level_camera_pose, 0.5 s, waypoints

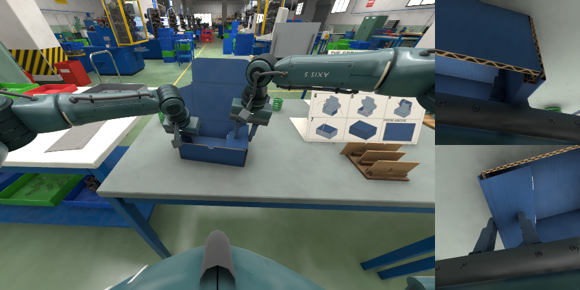R 86 291 391, -8 99 11, -98 -10 18, 37. L -108 344 438, 6 92 38, -98 -1 18, 9. Base. Head 0 40. Camera 364, 0 64 76, 100 0 0
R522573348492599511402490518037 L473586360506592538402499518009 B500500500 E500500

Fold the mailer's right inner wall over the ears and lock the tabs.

R523584352506593536402499519030 L473589360506591540402499518000
